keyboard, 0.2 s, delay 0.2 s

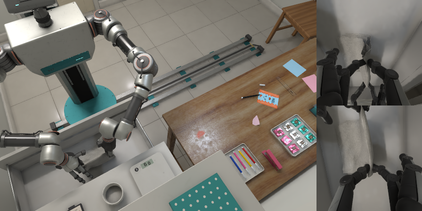R -384 1146 286, 28 96 6, 47 -8 -88, 0, tips 0 -5 146, 23 78 145, 0 11 148, -23 77 146. L -261 1145 354, -19 96 -21, 51 -8 -85, 0, tips 0 4 145, 23 -78 145, 0 -13 147, -23 -77 145. Base. Camera 1857, 1 87 49, 100 -1 0

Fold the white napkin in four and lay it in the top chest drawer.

R> d10 f18 s18 k1 l1 L> d11 f18 s19 k1 l1
